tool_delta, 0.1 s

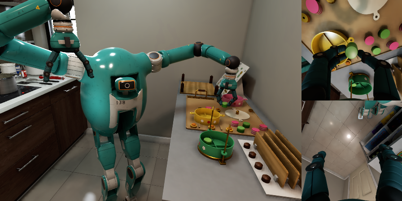R -284 162 646, 0 100 0, 83 0 55, 126, tips 0 -75 146, 12 74 147, -12 74 147. L 443 391 998, 0 100 0, 78 0 -62, 24, tips 0 22 145, 12 -21 146, -12 -19 146. Base. Camera 519, 1 36 93, 100 -3 0

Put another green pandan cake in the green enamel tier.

R500500500 L454515482500500500485t500493498i500506498m500505499 B500500500
